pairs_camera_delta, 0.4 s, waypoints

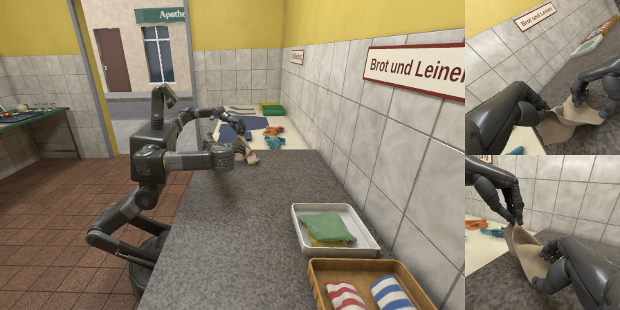R 31 -17 1397, 37 45 82, 89 -43 -16, 44, tips 15 17 124, 21 76 125, 4 76 125, -12 77 122, -28 79 109. L 55 -131 1443, 43 90 8, -68 27 68, 0, tips 15 -41 125, 22 -51 126, 3 -47 126, -12 -47 122, -28 -48 109. Base. Camera 604, -3 -91 -41

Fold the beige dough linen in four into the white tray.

R: position x=+4 y=+6 z=-10 rotation rx=-0.2 ry=-0.5 rz=-0.3 grip=+1 thumb thumb_x=+0 thumb_y=+0 thumb_z=+0 index index_x=+0 index_y=+0 index_z=+0 middle middle_x=+0 middle_y=+0 middle_z=+0 ring ring_x=+0 ring_y=+0 ring_z=+0 little little_x=+0 little_y=+0 little_z=+0 | L: position x=+3 y=+4 z=-11 rotation rx=+0.5 ry=-0.2 rz=+0.3 grip=+1 thumb thumb_x=+5 thumb_y=-36 thumb_z=-20 index index_x=-4 index_y=+22 index_z=-11 middle middle_x=+3 middle_y=+10 middle_z=-6 little little_x=+0 little_y=-1 little_z=+0 | base forward=-2 left=+12 turn_left=+0.0
